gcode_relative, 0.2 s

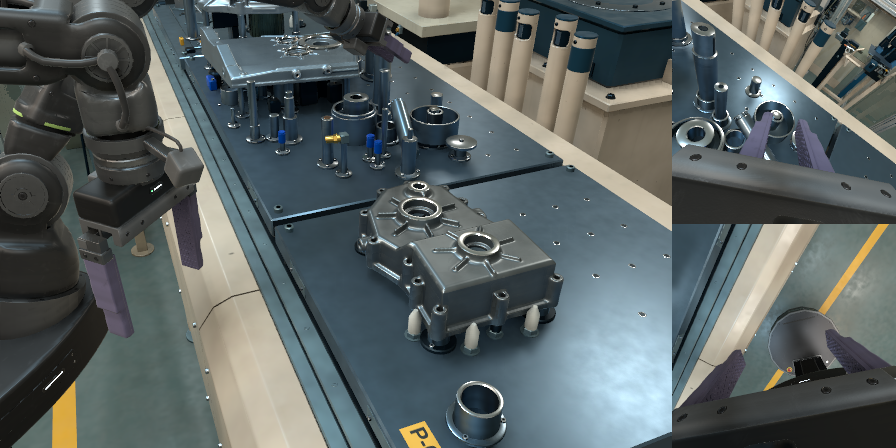R 384 79 204, 0 0 -100, 0 -100 0, 110. L 382 858 225, 39 71 -58, 92 -35 19, 33. Camera 764 -300 617, -34 76 -55, 91 41 0

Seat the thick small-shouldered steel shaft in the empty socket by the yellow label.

T2 G91 G1 X-7.6 Y9.0 Z-14.2 A-2.3 B-2.9 C7.3 S45.1
